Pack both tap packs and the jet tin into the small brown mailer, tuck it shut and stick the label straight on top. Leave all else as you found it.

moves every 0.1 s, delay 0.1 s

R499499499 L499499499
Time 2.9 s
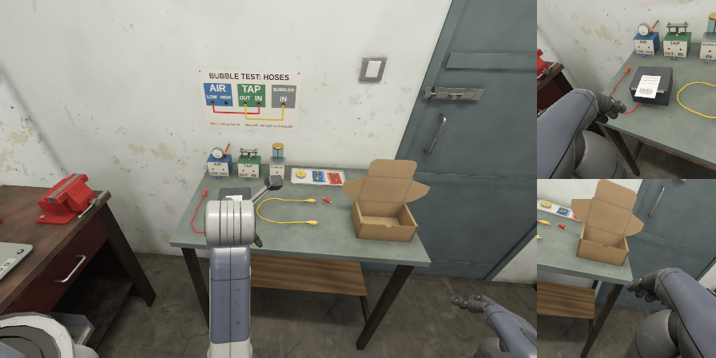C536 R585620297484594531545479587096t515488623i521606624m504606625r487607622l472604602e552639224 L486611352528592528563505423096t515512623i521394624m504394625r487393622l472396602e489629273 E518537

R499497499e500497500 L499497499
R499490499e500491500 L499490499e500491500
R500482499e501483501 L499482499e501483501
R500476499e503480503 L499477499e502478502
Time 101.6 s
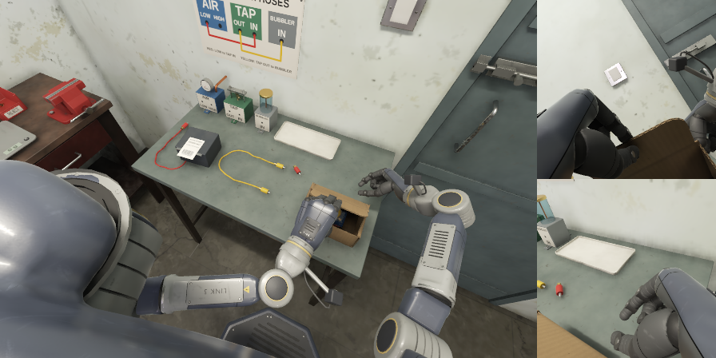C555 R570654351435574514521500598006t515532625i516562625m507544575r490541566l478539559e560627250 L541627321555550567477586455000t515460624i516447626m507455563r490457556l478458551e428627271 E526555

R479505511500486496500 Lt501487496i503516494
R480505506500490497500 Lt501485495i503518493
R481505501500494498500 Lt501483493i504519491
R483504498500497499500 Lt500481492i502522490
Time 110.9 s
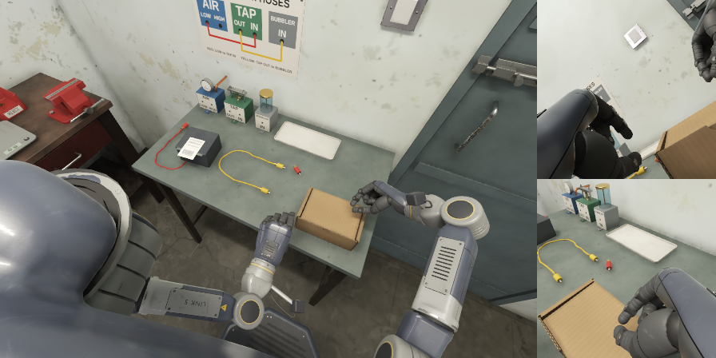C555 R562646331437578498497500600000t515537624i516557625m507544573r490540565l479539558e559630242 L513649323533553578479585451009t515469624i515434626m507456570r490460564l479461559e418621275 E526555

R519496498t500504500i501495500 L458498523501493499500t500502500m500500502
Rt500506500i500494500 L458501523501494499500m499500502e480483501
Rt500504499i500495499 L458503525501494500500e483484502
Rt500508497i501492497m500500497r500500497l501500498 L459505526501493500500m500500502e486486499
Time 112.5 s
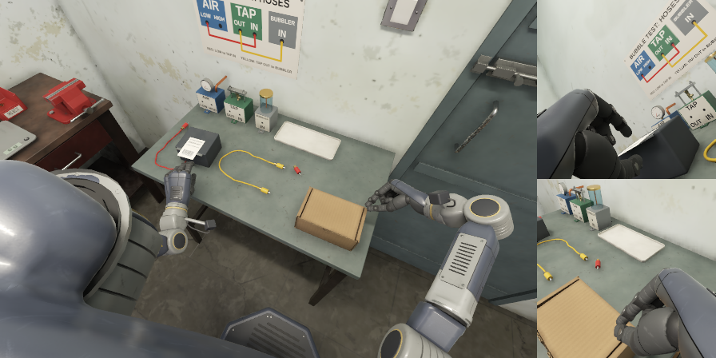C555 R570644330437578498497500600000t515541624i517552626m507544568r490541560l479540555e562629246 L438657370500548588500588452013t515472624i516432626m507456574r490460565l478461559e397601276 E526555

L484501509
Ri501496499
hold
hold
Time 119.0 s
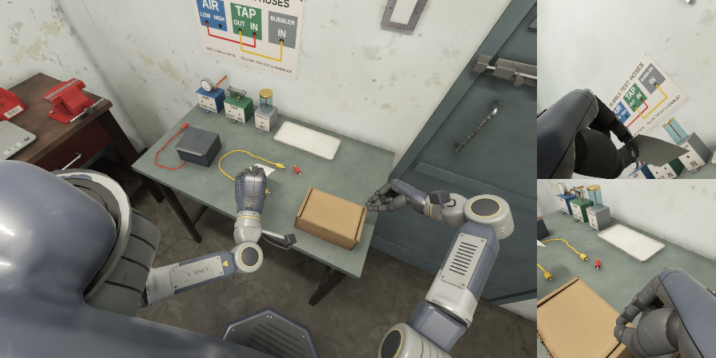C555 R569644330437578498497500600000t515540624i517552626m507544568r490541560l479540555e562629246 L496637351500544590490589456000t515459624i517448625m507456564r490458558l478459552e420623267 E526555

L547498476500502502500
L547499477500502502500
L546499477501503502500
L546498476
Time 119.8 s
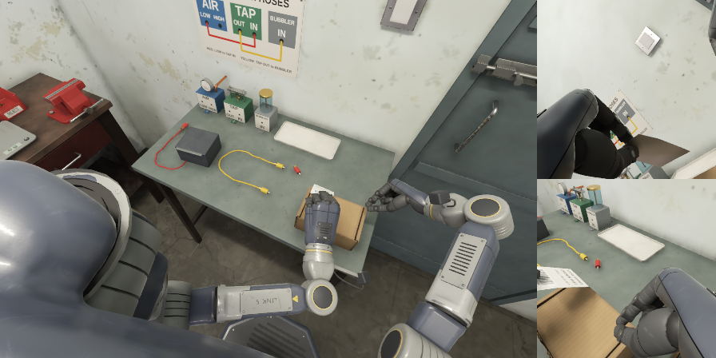C555 R569644330437578498497500600000t515540624i517552626m507544568r490541560l479540555e562629246 L538636331503543590483589458000t515459624i517448625m507456564r490458558l478459552e453633267 E526555

hold
hold
hold
hold
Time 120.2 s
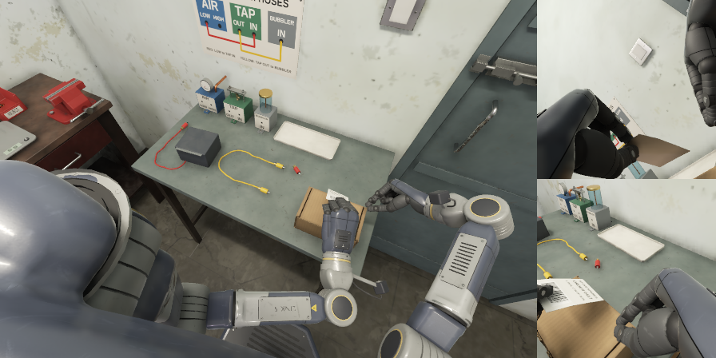C555 R569644330437577498497500600000t515540624i517552626m507544568r490541560l479540555e561629246 L545635327504542591482589459000t515459624i517448625m507456564r490458558l478459552e459633267 E526555

hold
L498500500
Lt501494498i501504499r500499500
R499499499
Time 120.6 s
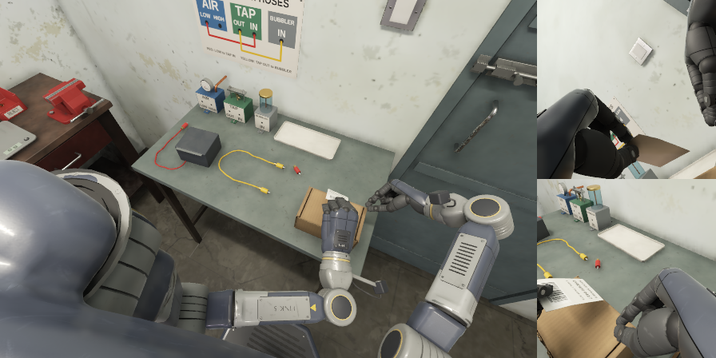C555 R569644330437577498497500600000t515540624i517552626m507544568r490541560l479540555e561629246 L545635328504543590482589459000t515459624i517448625m507456564r490458558l478459552e458633267 E526555

hold
hold
R487501505 L500509500498499496500
R476503510 L501518500497498493500
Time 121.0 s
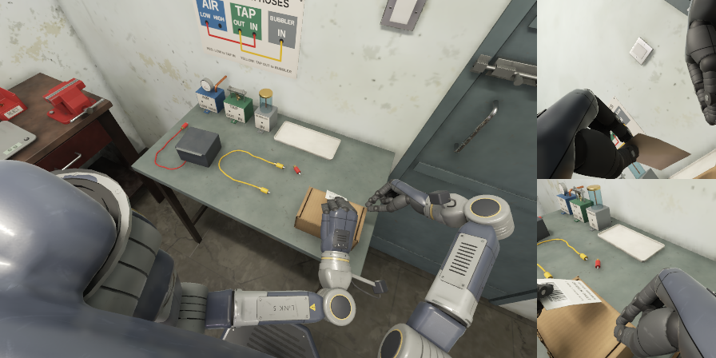C555 R569644330437577498497500600000t515540624i517552626m507544568r490541560l479540555e562629246 L544636328504543590482589459000t515459623i517448626m507456564r490458558l478459552e458633267 E526555

R473504511 L500518500498498494500
R475505510 L499516499
R478506509 L498515497
R480506509 L498514496
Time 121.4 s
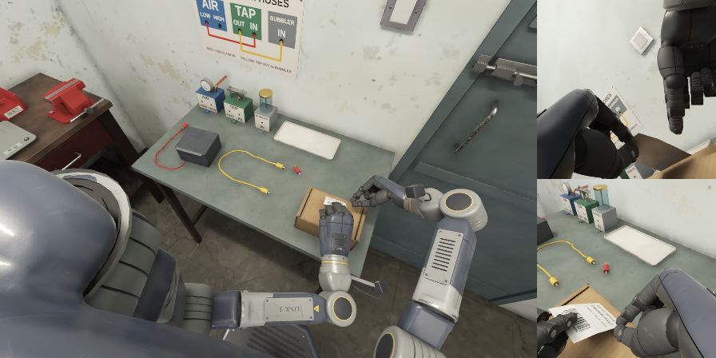C555 R559646335437578498497500600000t515540624i517552626m507544568r490541560l479540555e559629245 L545643328505545589490589456000t515459623i517448626m507456564r490458558l478459552e461633266 E526555

R481506508 L498514494
R483507507 L497513494
R490508504 L498507496
R496510500 L499502498
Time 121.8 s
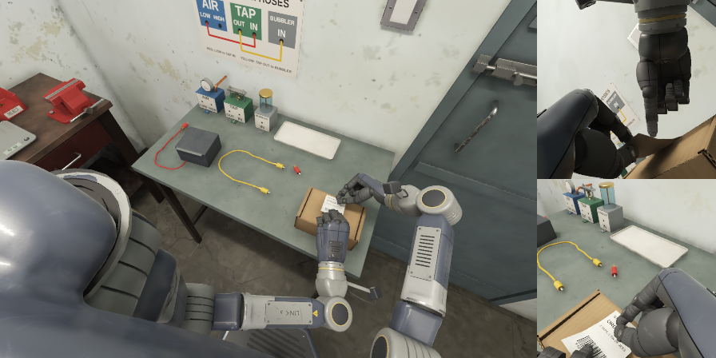C555 R551649339437577498497500600000t515540624i517552626m507544568r490541560l479540555e557629245 L544650326505545589490589456000t515459623i517448626m507456564r490458558l478459552e461633266 E526555

R500510499
R500511499
R500511500
R500510499 Lt501495499i500504499
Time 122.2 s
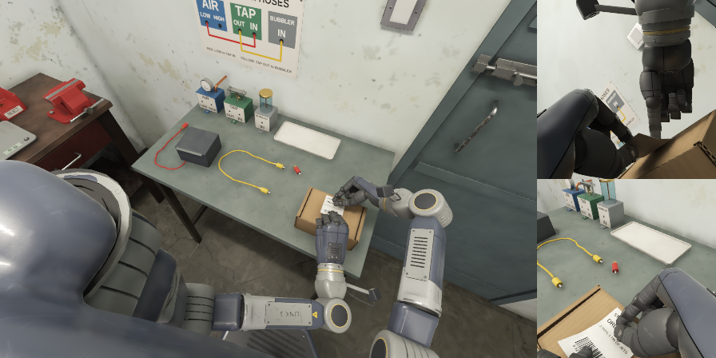C555 R550654339437577498497500600000t515540624i517552626m507544568r490541560l479540555e557630244 L544651326505545589489589456000t515459623i517448626m507456564r490458558l478459552e461633266 E526555

R499510498500500499500t499507498i501495498m500500499r500500499 Lt500498500i500501500
Ri501494498m500500498r500501498l500500499 Lt500501500i500499500
Rt498508498m500500497l500501498 Lt500502500i500498500
Rr500501498 Lt500503500i500496500
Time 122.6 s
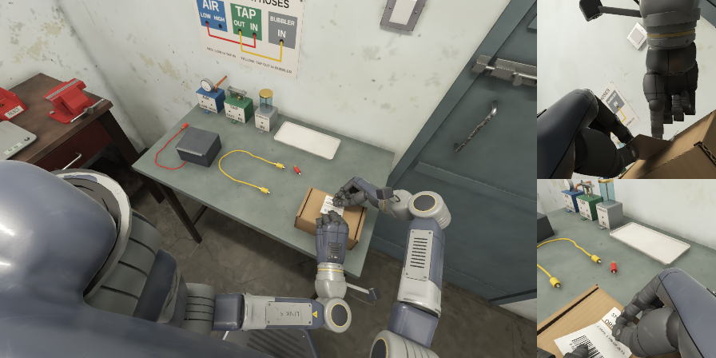C555 R551655340437577499497499600000t518540624i518551625m507544567r490541560l479540554e557630245 L544651326505545589490589456000t515460624i517447626m507456564r490458558l478459552e462633267 E526555

Lt500504500i500495500
Rt498508497m500501499 Lt500506500i499494500m500501504r500502503l500502502
Ri500494497l500500499 Lt500507500m500500504r500501505l501502503
Lt500506500l500501505
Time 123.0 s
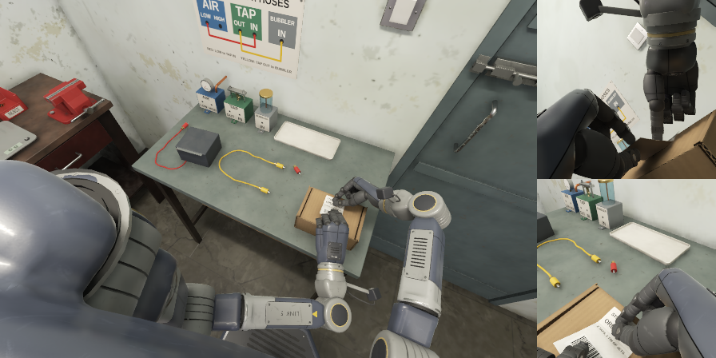C555 R551655340437577499497499600000t518541624i518551626m507544565r490542558l478541553e557630245 L544651326505545589490589456001t515465624i517442626m507456565r490458558l478460553e462633267 E526555

Lt500505500m500500502r500500504l500500504
Lm500500502r500500502
L499500498t500501500m500500502r500500502l501500502
L498500496m500500502r500500502
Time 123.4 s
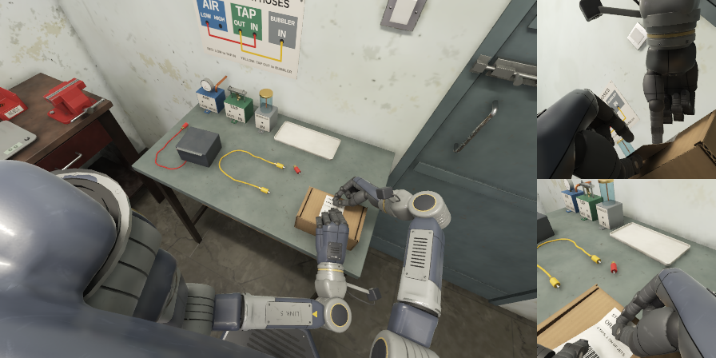C555 R551655340437577499497499600000t518541624i517551625m507545564r490542558l478541552e557630245 L544650326505545589490589456009t515471624i516440626m507456569r490459564l478461558e462633267 E526555

L498499494t500498500m500500502
L498498494m500500502r500501501
L498498494t499497500m500500502
L498498493t498497499m499500502
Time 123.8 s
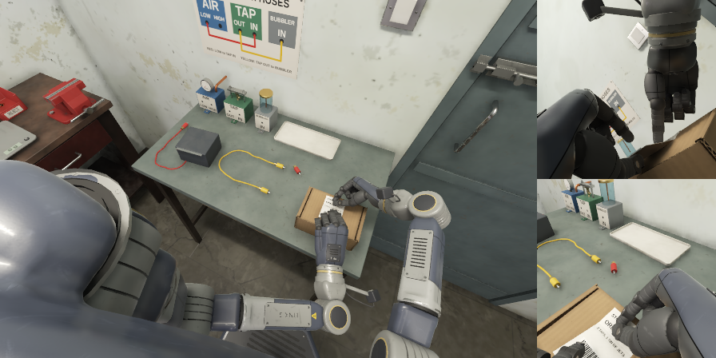C555 R551655340437577499497499600000t518540624i517551625m507545564r490542558l478541552e557630244 L543651325505545589490589456009t517472625i516440626m507456572r490459566l479461559e461633266 E526555

L498498493
L498498493t497497499m500500501
L498498494t497497499
L498498494
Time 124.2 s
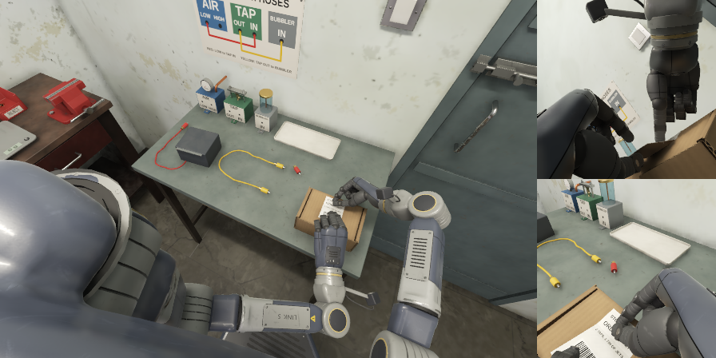C555 R551655340437577499497499600000t518540624i517550624m507545564r490542558l478541552e557630244 L543650323505545589490589456007t516470625i516440626m506456574r490460566l479461559e460633267 E526555

L497499494t497497499
L497498493
L497498493t496497499
L498498493
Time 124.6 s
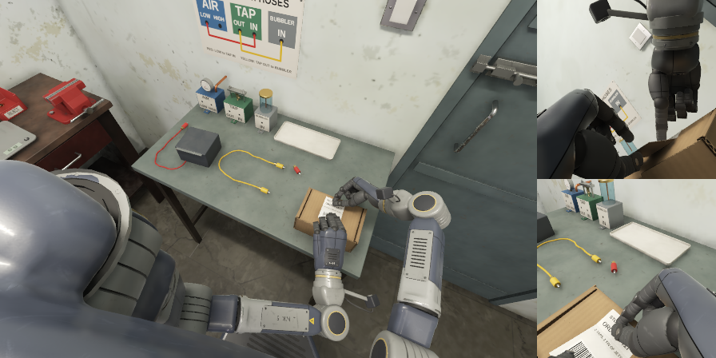C555 R551655340436577499497499600000t519540624i517550624m507545564r490542558l478541552e557630244 L542650322505545589490589456006t516469625i516440626m506456574r490460566l479461559e460633267 E526555

Rt497510498i500495499 L498498493t497498499
L497500495t501499500
L497501496t502500501
L497500496
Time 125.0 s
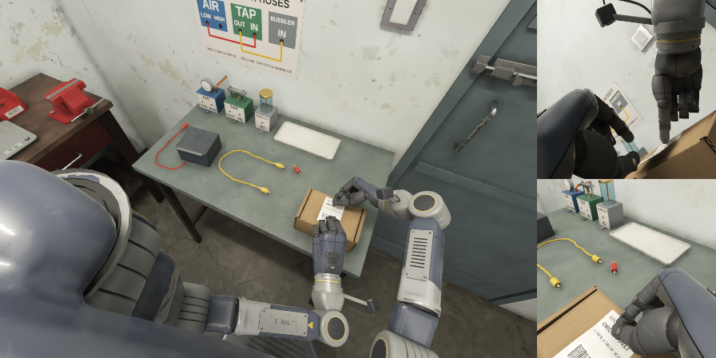C555 R551655340437577499497499600000t518540625i517550625m507545564r490542558l478541552e557630245 L541650320505545589490589456004t513466624i516440626m506456574r490460566l479461559e459633268 E526555

Ri501494498 L497500496
L498500496
L499500497
hold
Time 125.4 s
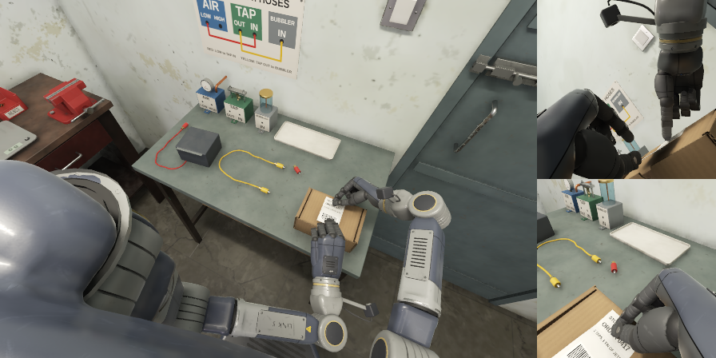C555 R551655340437577499497499600000t518540625i517550625m507545564r490542558l478541552e557630245 L540650318505545589490589456004t515467625i516440626m506456574r490460566l479461559e458633268 E526555

hold
Rm500500501l501500501
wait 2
L500500501
hold
L500500501
